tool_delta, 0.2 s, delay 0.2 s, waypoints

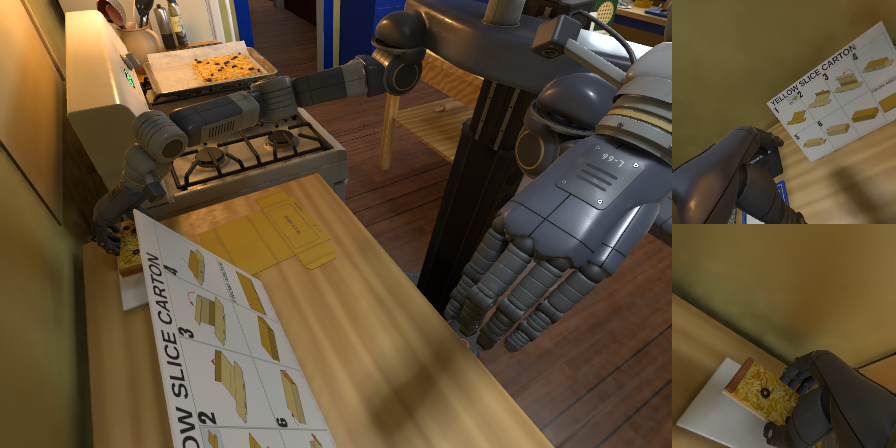R -393 523 478, 0 100 0, -91 0 -41, 50, tips 16 13 124, 21 78 125, 4 78 125, -13 78 122, -28 74 109. L 157 256 193, 0 100 0, 83 0 56, 96, tips 15 12 123, 21 -106 124, 4 -106 125, -12 -107 122, -28 -104 102. Base. Camera 1499, 1 69 72, 100 -2 0

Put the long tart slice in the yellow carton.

R501502500500500500486t500504500i500498500m500499499r500500500l500500500 L499498502500500500500 B482493498
